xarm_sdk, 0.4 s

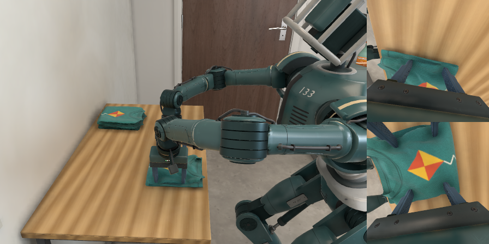R 499 -53 783, -1 20 -98, 100 -1 -1, 76. L 496 69 782, 0 -19 -98, 100 -1 1, 75. Base. Camera 434 819 1373, 2 -89 -46, -100 -3 1
right.set_servo_cartesian([498.6, -53.3, 783.4, -179.4, -11.4, 89.4])
right.set_gripper_position(586)
left.set_servo_cartesian([496.4, 68.7, 781.8, 179.7, 10.8, 89.4])
left.set_gripper_position(582)
base.move(0.0, 0.0, 0.0)

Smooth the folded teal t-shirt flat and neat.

right.set_servo_cartesian([491.7, -53.1, 782.0, -179.4, -11.4, 89.4])
right.set_gripper_position(565)
left.set_servo_cartesian([489.3, 68.8, 780.1, 179.8, 10.9, 89.5])
left.set_gripper_position(583)
base.move(0.3, 0.0, 0.0)
